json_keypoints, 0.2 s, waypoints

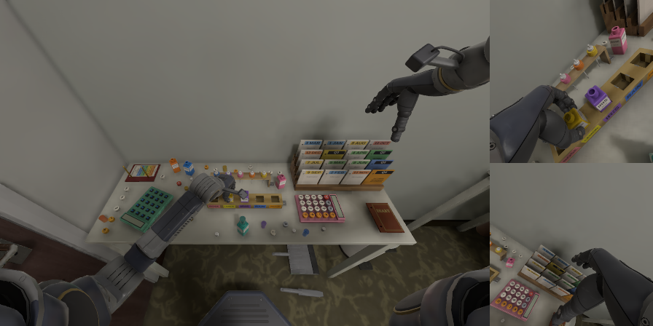R 485 -343 434, 0 0 -100, 100 0 0, 96, tips 15 -12 123, 21 106 124, 4 106 125, -13 107 122, -28 104 102. L 502 66 66, 0 -2 -100, -97 24 0, 30, tips 21 -23 124, 24 -70 125, 6 -67 124, -10 -43 56, -22 -42 51. Base. Head 0 48. Camera 113 -1 694, 67 0 -74, 0 -100 0
{"right": {"points": [485.1, -343.0, 554.0, 426.7, -342.5, 434.1, 542.7, -342.5, 433.8], "thumb": [14.9, -12.0, 123.1], "index": [21.1, 105.6, 124.2], "middle": [3.9, 106.3, 125.3], "ring": [-12.5, 106.7, 121.6], "little": [-28.1, 104.4, 102.2]}, "left": {"points": [502.0, 67.9, 185.9, 477.6, 71.8, 65.8, 526.2, 60.0, 66.0], "thumb": [20.7, -23.3, 124.4], "index": [24.1, -70.0, 125.3], "middle": [5.7, -66.6, 124.4], "ring": [-10.0, -43.4, 55.8], "little": [-21.6, -41.8, 51.2]}, "base": [0.0, 0.0, 0.000], "head": [0.001, 0.837]}

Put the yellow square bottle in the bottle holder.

{"right": {"points": [484.3, -342.9, 554.2, 426.1, -342.6, 434.3, 542.1, -342.6, 434.1]}, "left": {"points": [501.6, 67.1, 195.5, 473.1, 72.0, 75.4, 529.7, 58.2, 75.6], "thumb": [19.2, -16.3, 124.3], "index": [24.1, -77.6, 125.2], "middle": [5.7, -74.7, 124.9], "ring": [-10.0, -42.5, 57.5], "little": [-20.9, -40.8, 52.3]}, "base": [-0.1, 0.1, 0.000], "head": [-0.001, 0.837]}
